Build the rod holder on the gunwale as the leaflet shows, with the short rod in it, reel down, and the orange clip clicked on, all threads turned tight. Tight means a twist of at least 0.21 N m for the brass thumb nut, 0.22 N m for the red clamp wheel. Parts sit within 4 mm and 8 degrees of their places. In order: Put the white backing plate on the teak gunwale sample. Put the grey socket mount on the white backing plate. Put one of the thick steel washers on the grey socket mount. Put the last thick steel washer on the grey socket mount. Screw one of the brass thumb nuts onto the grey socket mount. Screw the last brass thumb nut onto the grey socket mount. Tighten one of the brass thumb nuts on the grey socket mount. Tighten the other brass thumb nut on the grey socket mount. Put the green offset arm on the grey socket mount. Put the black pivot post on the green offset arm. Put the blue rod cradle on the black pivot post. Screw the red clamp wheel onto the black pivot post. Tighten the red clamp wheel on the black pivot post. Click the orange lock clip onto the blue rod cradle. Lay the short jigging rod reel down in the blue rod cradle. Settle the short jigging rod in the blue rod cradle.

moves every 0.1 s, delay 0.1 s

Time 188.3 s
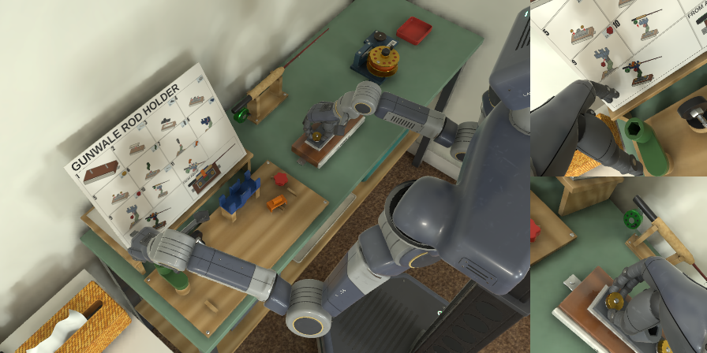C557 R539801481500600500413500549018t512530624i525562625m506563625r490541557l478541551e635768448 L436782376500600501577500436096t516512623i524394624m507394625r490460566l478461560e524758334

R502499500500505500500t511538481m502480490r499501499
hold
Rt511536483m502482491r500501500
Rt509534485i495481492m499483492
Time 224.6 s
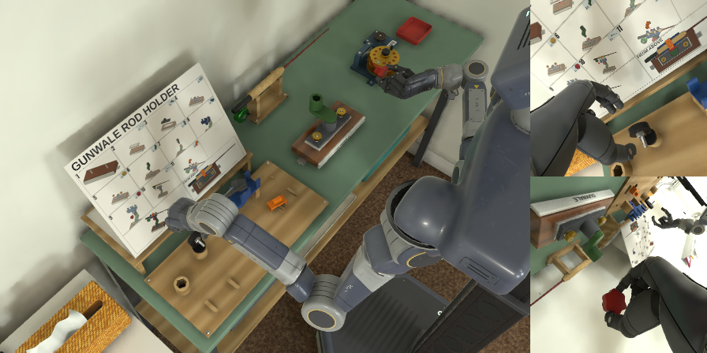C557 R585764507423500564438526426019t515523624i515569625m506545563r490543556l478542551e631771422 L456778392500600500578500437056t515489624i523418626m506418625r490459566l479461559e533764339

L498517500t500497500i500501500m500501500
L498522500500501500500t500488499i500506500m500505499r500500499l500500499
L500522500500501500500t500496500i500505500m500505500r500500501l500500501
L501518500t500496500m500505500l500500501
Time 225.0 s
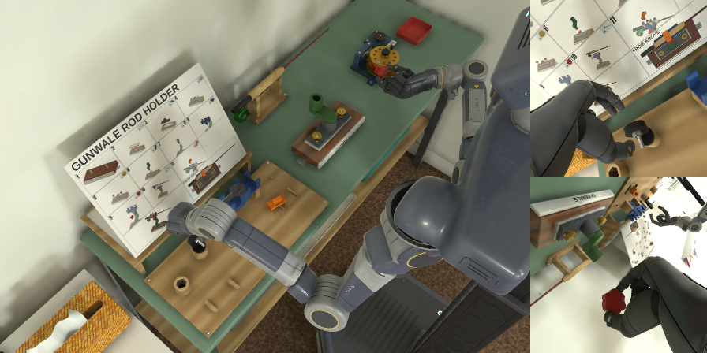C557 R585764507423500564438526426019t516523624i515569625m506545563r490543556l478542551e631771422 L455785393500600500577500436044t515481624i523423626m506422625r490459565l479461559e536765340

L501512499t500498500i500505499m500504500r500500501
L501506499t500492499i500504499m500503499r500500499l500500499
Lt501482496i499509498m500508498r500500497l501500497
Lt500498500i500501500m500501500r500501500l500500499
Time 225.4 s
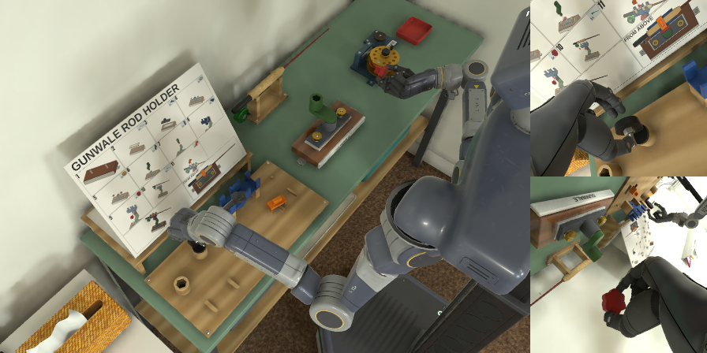C557 R585764507423500564438526426019t516523624i515569625m506545563r490543556l478542551e631771422 L455790393500600500577500436032t515475624i523429625m506428625r490459566l479461560e537766340

Lt500506501i501498501m500499501r500500501l500500501
Lt499510502i501496501
Lt500499501i500502501m500503501
Li500504500m500505500
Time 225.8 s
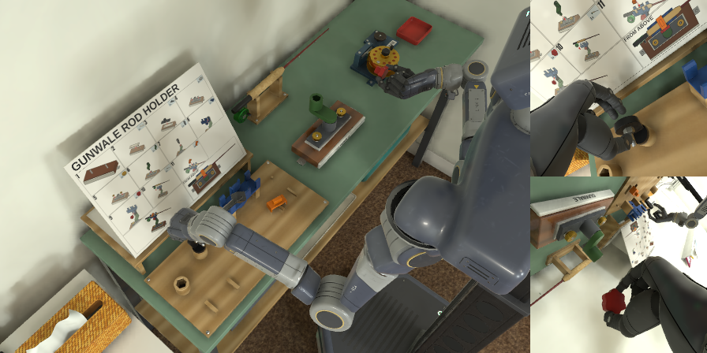C557 R585764507423500564438526426019t516523624i515569625m506545563r490543556l478542551e631771422 L455790393500600500577500436032t515476624i524429625m506429625r490460566l478461560e537766340

Lt500495500i500505500m500505500
Lt500495500i500506500m500505500
Lt500496500i500505500m500505500
Lt500496500i500505500m500505500
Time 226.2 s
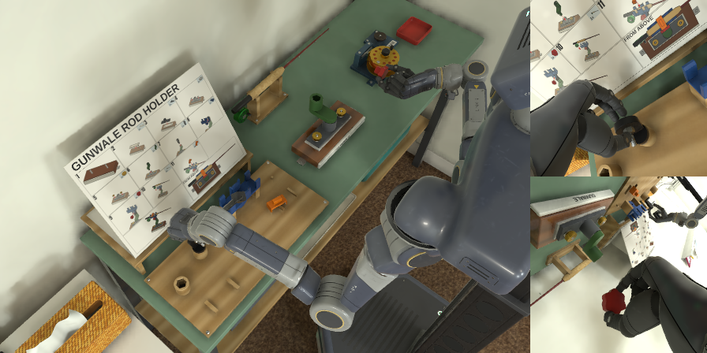C557 R585764507423500564438526426019t516523624i515569625m506545563r490543556l478542551e631771422 L455790393500600500577500436022t515471624i524435625m506435625r490460566l478461560e537766340

Lt500498500i500505500m500505500
Lt500501500i500505500m500505500
Lt500499500i500501500m500501500
Lt501486496i499505498m500504497r500500499l500500499
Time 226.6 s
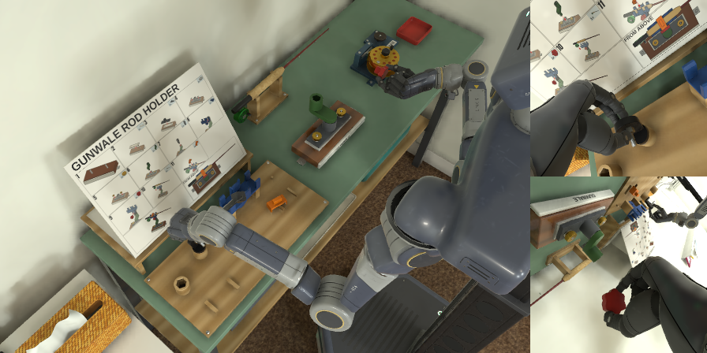C557 R585764507423500564438526426019t516523624i515569625m506545563r490543556l478542551e631771422 L455790393500600500577500436015t515470625i524440626m506440626r490460566l478461560e537766340

Lt502474491i498509496m499509495r500500497l501500497
Lt503468486i497514494m499513493
Lt504474488i497514494m499513493r500500497l501499497
Lt504474488i498515494m500514493r500500497l501499497
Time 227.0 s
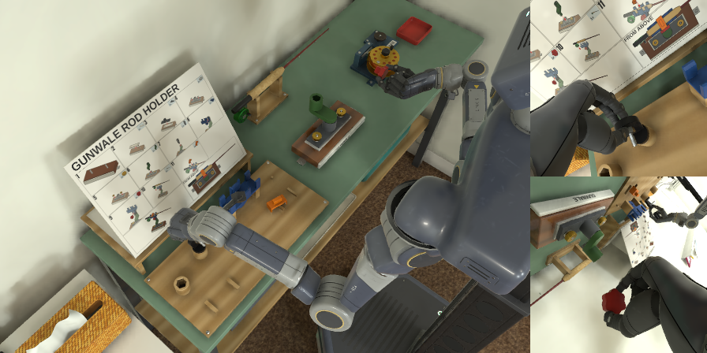C557 R585764507423500564438526426019t516523624i515569625m506545563r490543556l478542551e631771422 L455790393500600500577500436007t514464623i523441625m506441624r490460563l479461557e537766340

Rt501529490 L500498500i498515494
L500490500r500500497l500500498
L500480500m498513494r500500497l500500498
L501474500e488495496
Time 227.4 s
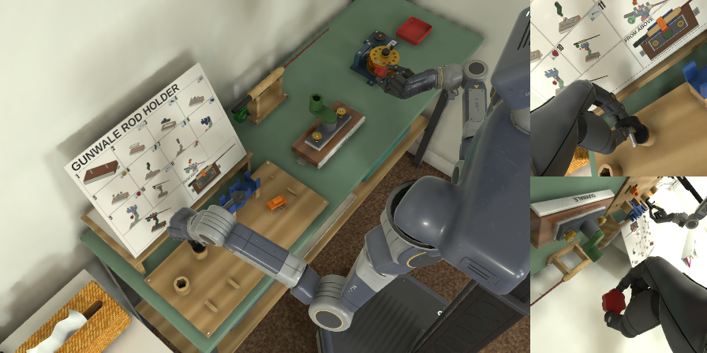C557 R585765507423500564438526426019t515523624i515569625m506545563r490543556l478542551e631771422 L455788393501600500577499436007t514464623i523442625m508442624r490460560l479460554e536765340

L502471501t504473488r500499497l500499498
L506466508
L513463516
L521467526r499499499l500499499
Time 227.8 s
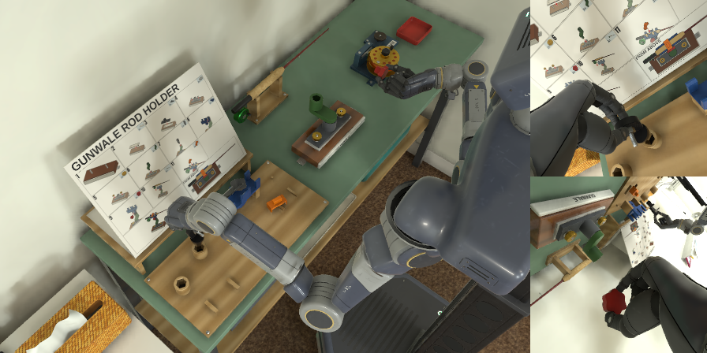C557 R585764507423500564438526426019t514523624i515569625m506545563r490543556l478542551e631771422 L457774395500600500577500436006t514464623i523442625m506442624r491459557l479459552e529762340

L527474535
L531483540499500499500
Rt503529491 L532488542r500498499
L533492542e492494517
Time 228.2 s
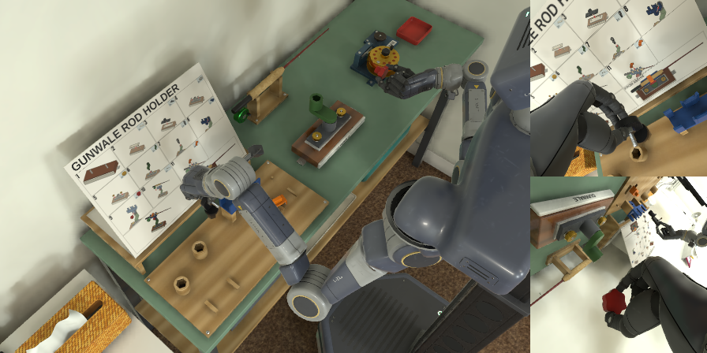C557 R585764507423500564438526426019t514523624i515569625m506545563r490543556l478542551e631771422 L467764409500600499577499436006t514464623i523442625m506442624r490458556l478458551e526760345

L532493542
L532494542
L533494542
L533493542500501500500
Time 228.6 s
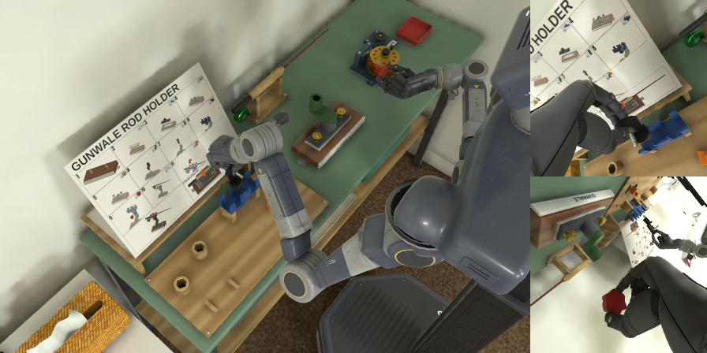C557 R585765507423500564438526426019t514523624i515569625m506545563r490543556l478542551e631771421 L483761431501600499577499436006t514464623i523442625m506442624r490457556l478458551e522757357

L532493542
L532494542
L532494542e496485532
L532493541
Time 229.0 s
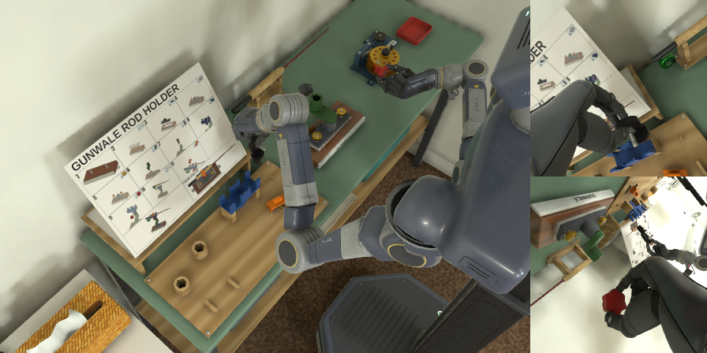C557 R585765507424500564438526426019t514523624i515569625m506545563r490543556l478542551e631771421 L495759447501600499576499435006t514464623i523442625m506442624r490457556l478458551e520753368

Rt504530490 L532493541500500499500
L532494541
L532494541
L532493541
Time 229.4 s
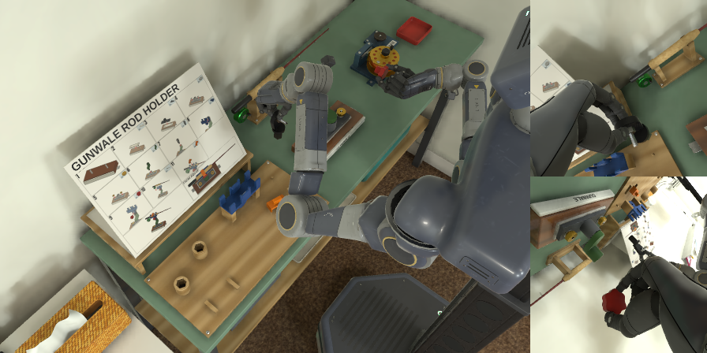C557 R585765507424500564438526426019t515523624i515569625m506545563r490543556l478542551e631771421 L511756469502600498576497435006t514464623i523442625m506442624r490457556l478458551e523743388

L532493541
L532494542501501500500e516475534
L531495541
L530498539
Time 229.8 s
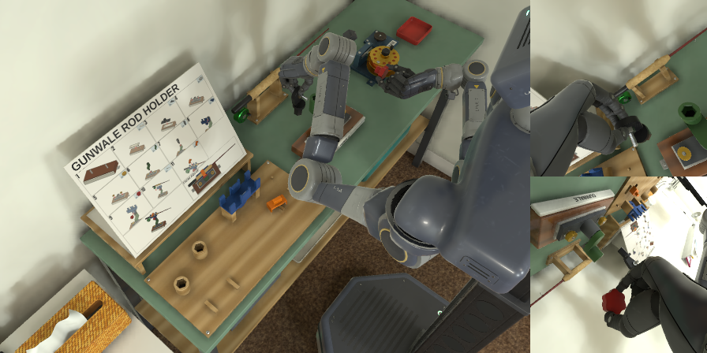C557 R585765507424500564438526426019t515523624i515569625m506545563r490543556l478542551e631771421 L524754486502600498576497435006t514464623i523442625m506442624r490457556l478458551e528735399

L528502535
L519506525
L510509513
L504506504
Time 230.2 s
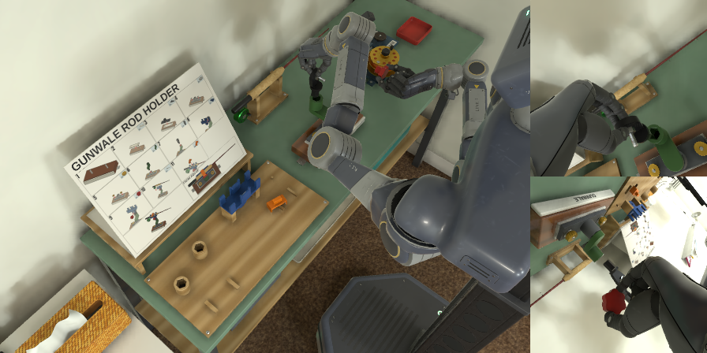C557 R585765508424500564438526426019t515523624i515569625m506545563r490543556l478542551e631771421 L536756503502600498576497435006t515464623i523442625m506442624r490457556l478458551e540726411

hold
hold
hold
hold
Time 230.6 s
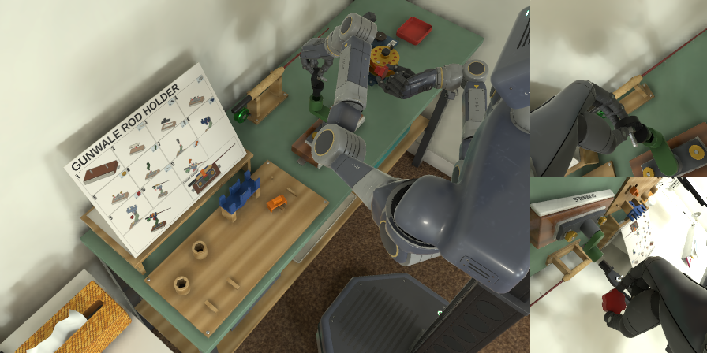C557 R585765507423500564438526426019t515523624i515569625m506545563r490543556l478542551e631771421 L536757503502600499576498435006t515464623i523442625m506442624r490457556l478458551e540726411

hold
L499499498
L499499497
hold
L500499498
hold
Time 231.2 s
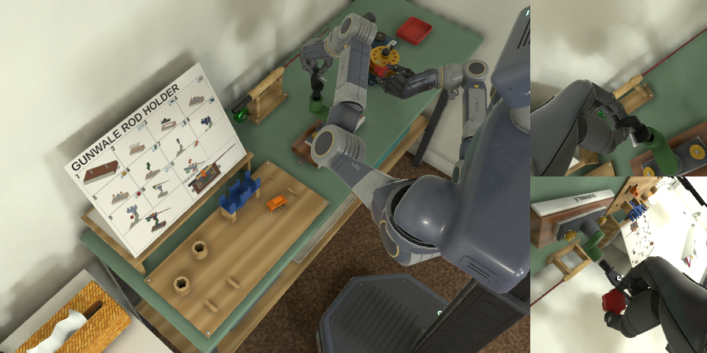C557 R585765507423500564438526426019t515523624i515569625m506545563r490543556l478542551e631771421 L536757503502600498576498435006t515464623i523442625m506442624r490457556l478458551e540726411

hold
L500500499499501499500
L499501499497502497500
L499502500497503496500
L499503500498503497500
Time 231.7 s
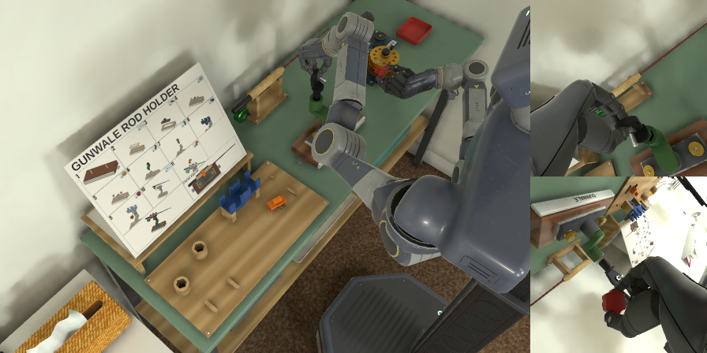C557 R585765507423500564438526426019t515523624i515569625m506545563r490543556l478542551e631771421 L536758503505600495574493433006t515464623i523442625m506442624r490457556l478458551e540724412

L499503499
L499503498
L500504498500500500500
L500505498
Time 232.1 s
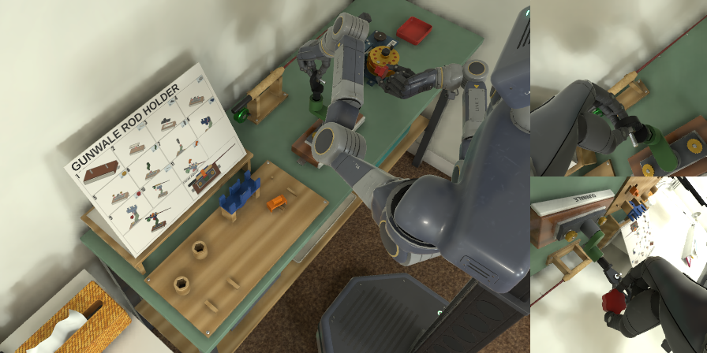C557 R585765507423500564438526426019t515523624i515569625m506545563r490543556l478542551e631771421 L536760503506600494573491432006t515464623i523442625m506442624r490457556l478458551e540725412

L500505498
L500504498
L500504498
L501504499
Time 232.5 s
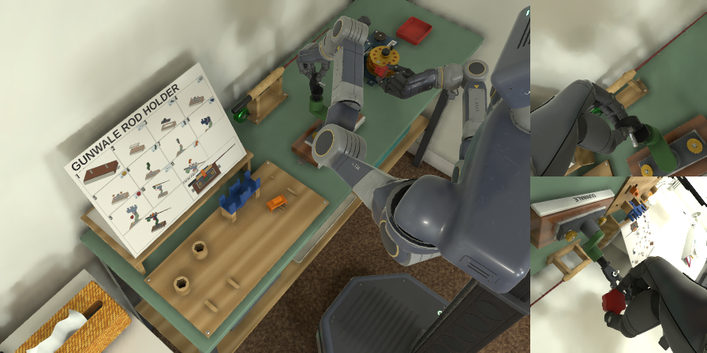C557 R585765507423500564438526426019t515523624i515569625m506545563r490543556l478542551e631771421 L536762503506600494573491432006t515464623i523442625m506442624r490457556l478458551e540726411

L501504499
L500504498
L500504498
L500504498
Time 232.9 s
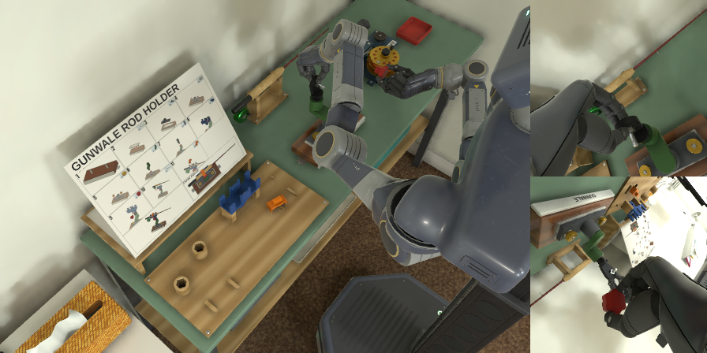C557 R585765507423500564438526426019t515523624i515569625m506545563r490543556l478542551e631771421 L536765503506600494573491432006t515464623i523442625m506442624r490457556l478458551e541727411

L500504498
L500504498
L500504498
L501504498
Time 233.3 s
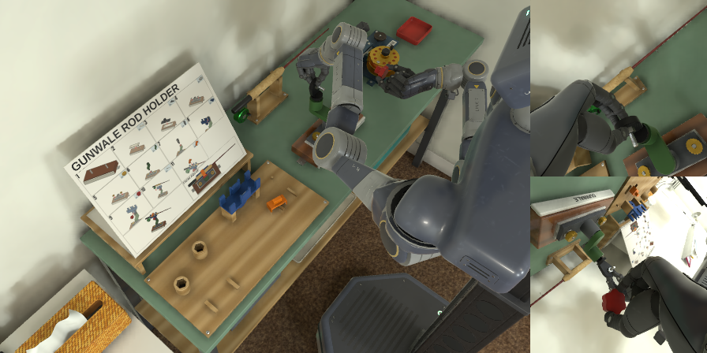C557 R585765507423500564438526426019t515523624i515569625m506545563r490543556l478542551e631771421 L536767503506600494573491432006t515464623i523442625m506442624r490457556l478458551e541727411

L501503498
L500501499
hold
hold
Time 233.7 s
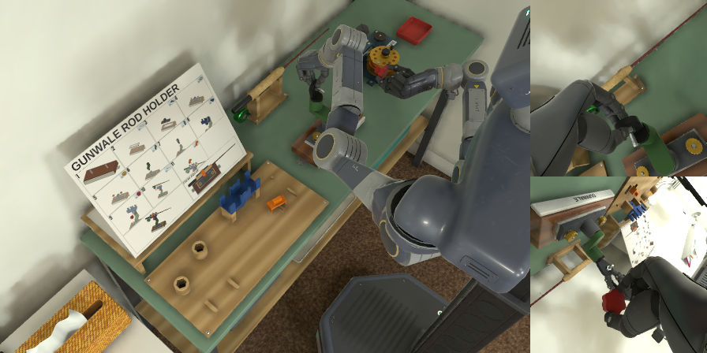C557 R585765507423500564438526426019t515523624i515569625m506545563r490543556l478542551e631771421 L536768503506600494573491432006t515464623i523442625m506442624r490457556l478458551e541728411

Lt504480492i499510496m499510495
L500499498t501493498i500504499m500504499
Lt500501500i500499500m500499500
Lt500502500i499498500m500498500
Lt500503500i499496500m500496500
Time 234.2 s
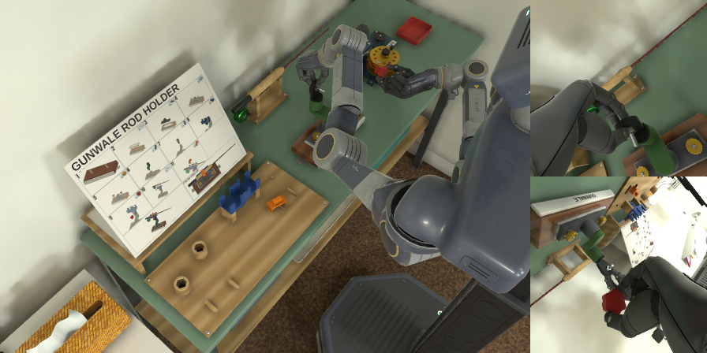C557 R585765507423500564438526426019t515523624i515569625m506545563r490543556l478542551e631771421 L536768503506600494573491432009t515465624i524441625m506441625r490457556l478458551e541728410

Lt500504500i500496500m500496500
Lt500513500i500488500m500488500r500502504l500500503
Lt500521500i500481500m500481500r500501503l500501503
Lt500520500i500481500m500480500r500502507l501502506
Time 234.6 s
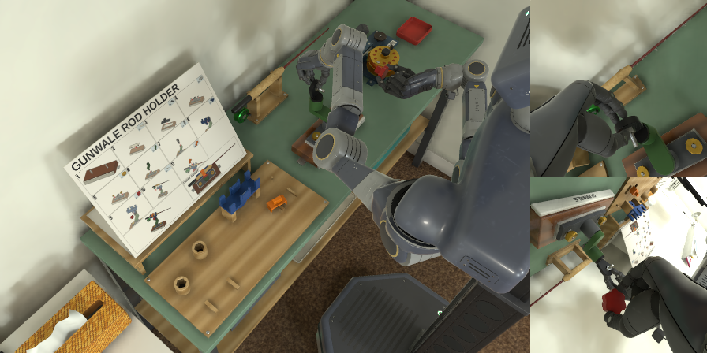C557 R585765507423500564438526426019t515523624i515569625m506545563r490543556l478542551e631771421 L536768503506600494573491432027t515474624i523432625m506432625r490458558l478459553e541728411

Lr500501504
Lm500494500r500500504l500500503
Lr500500502l500500502
Lr500500502
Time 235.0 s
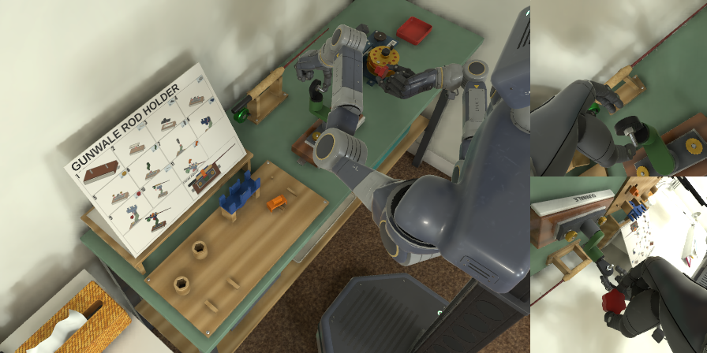C557 R585765507423500564438526426019t515523624i515569625m506545563r490543556l478542551e631771421 L536768503506600494573491432059t514490624i523417625m506416625r490459563l479460557e541728410

hold
L500497498r500501501l500500501
L500489498r500501501
L499480497r500501501
L493479487
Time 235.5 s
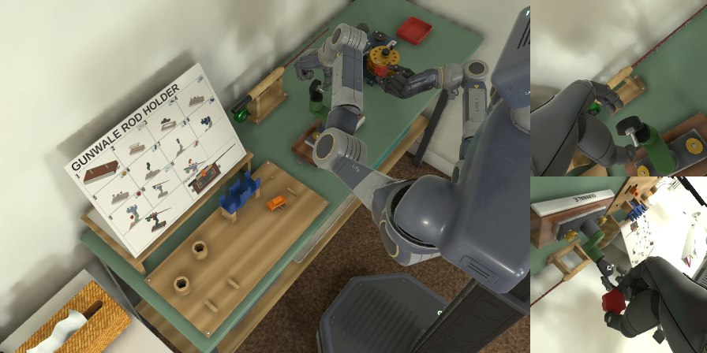C557 R585765507423500564438526426019t515523624i515569625m506545563r490543556l478542551e631771421 L536767503506600494573491432060t514491624i523416625m506416625r490460565l478460559e541727411

L484483475l501501500e478509486
L475493464500499501500
L471501457501499501500
L470506454501499501500
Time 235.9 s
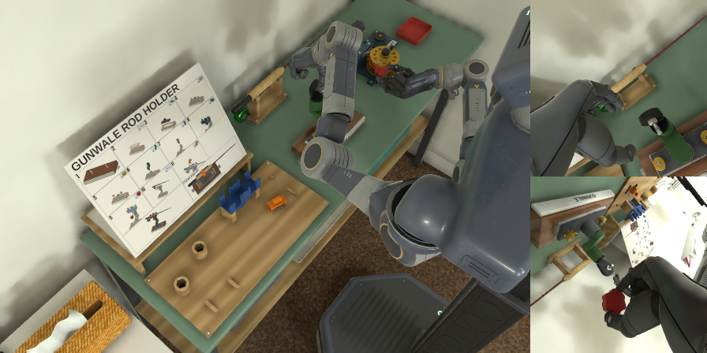C557 R585765507423500564438526426019t515523624i515569625m506545563r490543556l478542551e631771421 L529760494506600494573492432060t514491624i523416625m506416625r490460566l479461559e533732405

L470508454501499501500
L470510455500499501500
L469510455500499501500
L470510455501499501500e491521461
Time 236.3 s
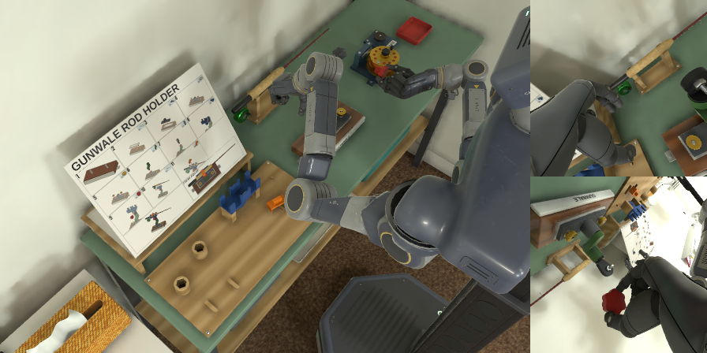C557 R585765507423500564438526426019t515523624i515569625m506545563r490543556l478542551e631771422 L514764472504600496574495433060t514491624i523416625m506416625r490460566l479461559e524748383

L470510455501499501500e494519461
L470509455500499501500e500518462
L470509456500499501500e505517464
L470511456501499501500e508516465
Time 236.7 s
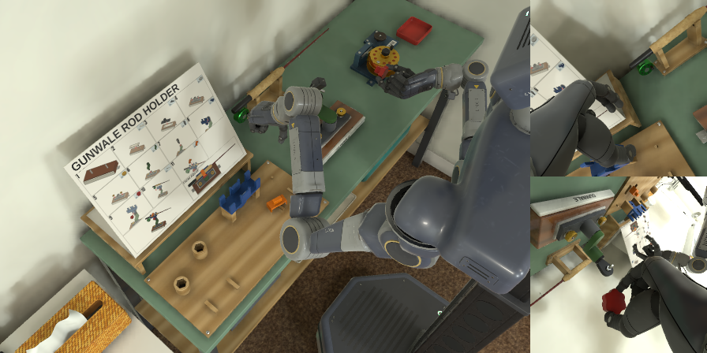C557 R585764507423500564438526426019t515523624i515569625m506545563r490543556l478542551e631771422 L502768455503600498575497434060t514491624i523416625m506416625r490460566l479461559e523754370

L470512456501499502500
L472514458
L475516463500499501500
L483516474
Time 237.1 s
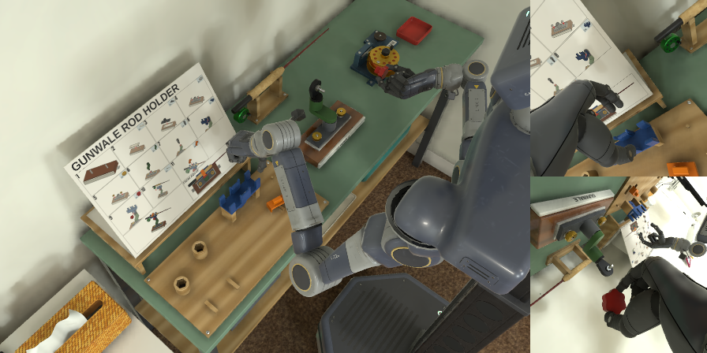C557 R585765507423500564438526426019t515523624i515569625m506545563r490543556l478542551e631771422 L488773435501600499576499435060t514491624i523416625m506416625r490460566l479461559e529762354

L491514485
L496509494
hold
hold
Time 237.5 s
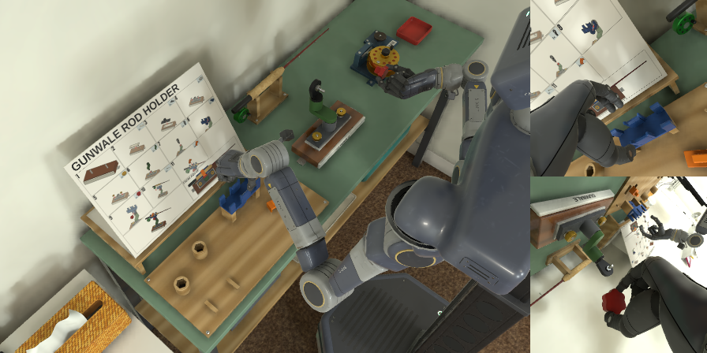C557 R585764507423500564438526426019t515523624i515569625m506545563r490543556l478542551e631771422 L483779428500600500577499436060t514491624i523416625m506416625r490460566l479461559e534765349

L501499499
hold
hold
L501509500
L502520501501500500500
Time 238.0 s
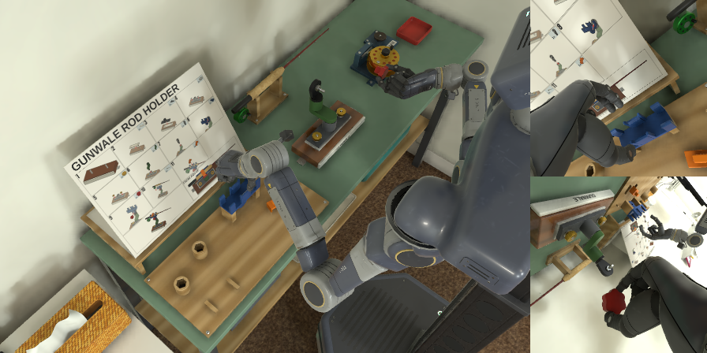C557 R585764507423500564438526426019t515523624i515569625m506545563r490543556l478542551e631771422 L483780428500600499577499436060t514491624i523416625m506416625r490460566l479461559e534765349

L502525500
L501526500
L500521500500500501500
L501514499
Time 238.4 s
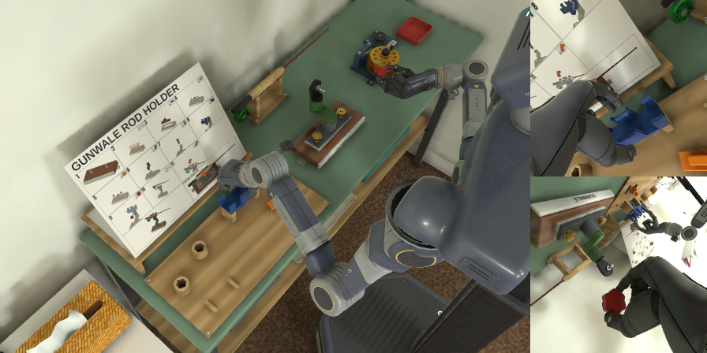C557 R585765507423500564438526426019t515523624i515569625m506545563r490543556l478542551e631771422 L483791428500600500577500436060t514491624i523416625m506416625r490460566l479461559e539767348

L501507499
hold
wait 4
L501499500
hold
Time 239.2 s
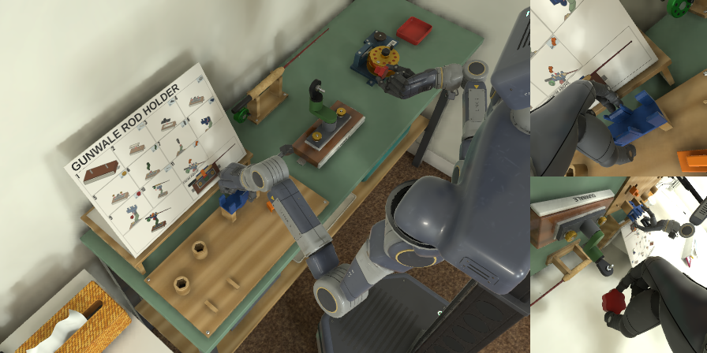C557 R585765507423500564438526426019t515523624i515569625m506545563r490543556l478542551e631771422 L483794428500600500577500436060t514491624i523416625m506416625r490460566l479461559e541768348

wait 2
Lt501490500i500509500m500508500
Lt501486500i500512500m500512500
Li500512500m500512500
Lt500490500i500510500m500511500
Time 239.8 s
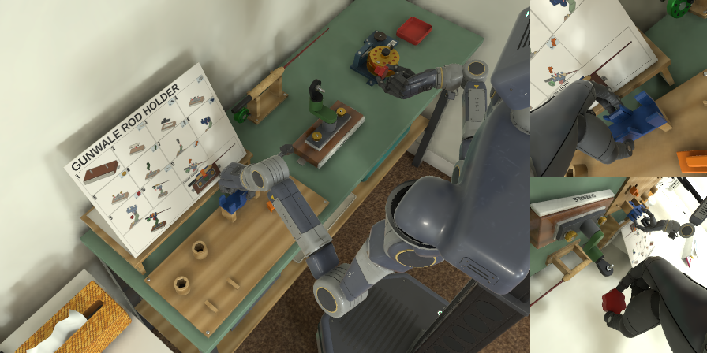C557 R585765507423500564438526426019t515523624i515569625m506545563r490543556l478542551e631771422 L483794429500600500577500436041t515481624i524426625m506425625r490460566l479461559e541767348

Lt500492499i500504499m500502499r500500499
Lt502479495i499508498m500506497r500500497l500500498
Lt503468490i498512496m499511495
Lt503471492r500500497l501500497
